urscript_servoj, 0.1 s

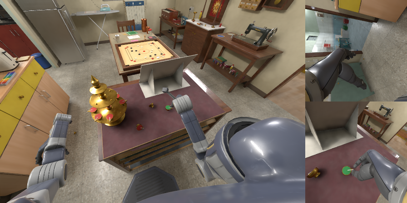R joints 74 15 -74 122 -10 -92 66, 448 -291 908, 30 18 -94, 52 -85 1, 0, tips 15 35 124, 16 58 126, 6 44 74, -10 40 66, -21 39 60. L joints 27 46 -32 35 -22 -105 66, 431 468 762, -64 1 -77, -1 -100 0, 96, tips 15 12 123, 21 -106 124, 4 -106 125, -13 -107 122, -28 -104 102. Torso joints 581. Base. Head -20 50. Camera 106 -26 1438, 60 -22 -77, -34 -94 0
servoj([1.2844, 0.2620, -1.2863, 2.1278, -0.1736, -1.6017, 1.1555]) # right
rq_move(254) # right
set_thumb([0.015, 0.035, 0.124]) # right
set_index([0.016, 0.058, 0.126]) # right
set_middle([0.006, 0.044, 0.074]) # right
set_ring([-0.010, 0.040, 0.066]) # right
set_little([-0.021, 0.039, 0.060]) # right
servoj([0.4786, 0.7993, -0.5620, 0.6104, -0.3800, -1.8315, 1.1481]) # left
rq_move(0) # left
set_thumb([0.015, 0.012, 0.123]) # left
set_index([0.021, -0.106, 0.124]) # left
set_middle([0.004, -0.106, 0.125]) # left
set_ring([-0.013, -0.107, 0.122]) # left
set_little([-0.028, -0.104, 0.102]) # left
set_torso([0.581])
set_base([0.000, 0.000, 0.0000])
set_head([-0.3493, 0.8726])

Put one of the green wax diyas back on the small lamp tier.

servoj([1.3293, 0.2373, -1.2982, 2.1301, -0.1524, -1.5591, 1.1015]) # right
rq_move(245) # right
set_thumb([0.015, 0.031, 0.125]) # right
set_index([0.015, 0.062, 0.126]) # right
set_middle([0.007, 0.044, 0.074]) # right
servoj([0.4791, 0.7987, -0.5621, 0.6115, -0.3802, -1.8319, 1.1479]) # left
set_head([-0.3476, 0.8727])
